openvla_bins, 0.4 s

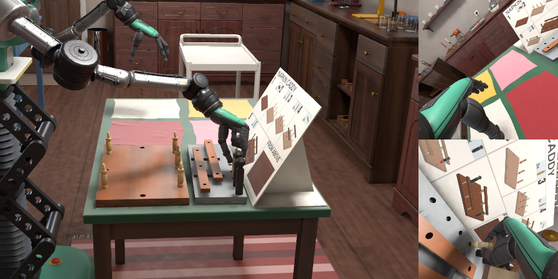R 70 50 1515, 3 98 -17, 99 -1 12, 4, tips 16 33 124, 16 59 125, 7 45 63, -10 42 56, -22 42 51. L -212 -282 1957, -2 94 34, -99 2 -12, 96, tips 15 12 123, 21 -106 124, 4 -106 125, -13 -107 122, -28 -104 102. Base. Camera 1406, 3 -94 -34

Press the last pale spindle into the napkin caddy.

128 125 127 127 128 128 0 128 128 128 128 128 128 128 128 128 128 128 128 128 128 128 128 128 128 128 128 128 255 128 128 128 128 128 128 128 128 128 128 128 128 128 128 128 128 128 128
